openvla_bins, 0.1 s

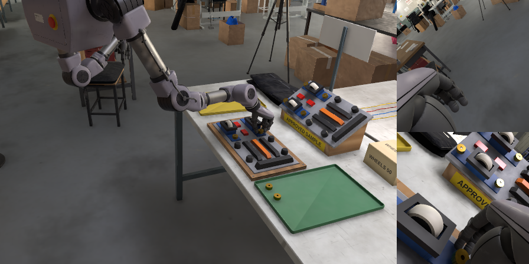R 272 -12 1472, 0 87 49, 91 -21 37, 21, tips 15 28 124, 22 63 126, 5 65 125, -12 42 56, -28 40 51. L -377 -376 1728, -2 86 50, -5 50 -86, 60, tips 15 -9 124, 24 -84 125, 5 -84 125, -11 -40 66, -27 -38 60. Base. Camera 773, 2 -86 -50

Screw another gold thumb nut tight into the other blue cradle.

128 128 128 128 118 122 62 128 126 128 128 129 128 128 130 128 128 128 128 128 128 128 128 128 128 128 128 128 159 128 128 128 128 128 128 128 128 128 128 128 128 128 128 128 128 128 128
